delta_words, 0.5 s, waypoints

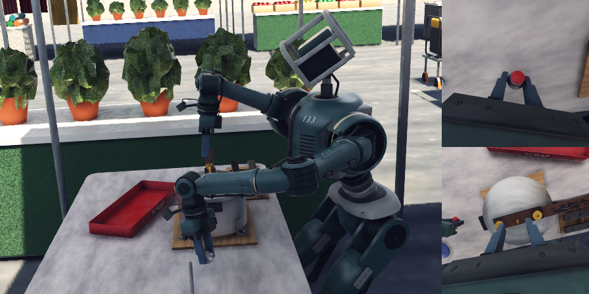R -75 529 1679, -11 99 1, 1 -1 100, 42. L -77 742 1387, 17 98 -9, 49 0 87, 31. Base. Camera 793, -1 30 96, 100 5 0

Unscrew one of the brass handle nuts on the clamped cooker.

R right 0 L left 39 up 13 away 2 tipaway 12 ccw 12 tipleft 28 close 31
